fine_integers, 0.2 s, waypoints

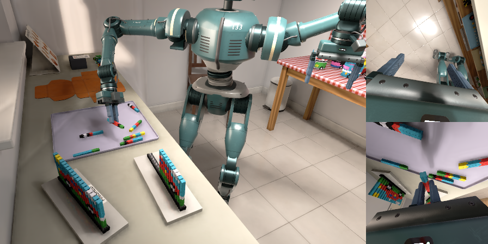R 422 -365 92, 47 36 -81, -87 34 -35, 13. L 348 391 361, 0 0 -100, 0 -100 0, 110. Base. Camera 1187 164 628, -82 -24 -51, -31 95 4
42186,-36455,9192,-15158,20018,71,1325,34818,39109,36118,-31414,-13,-4,11000,0,0,0

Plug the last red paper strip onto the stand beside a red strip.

43546,-34244,10420,-17780,17006,-1157,843,34820,39112,36118,-31416,-13,-6,11000,-14,6,0
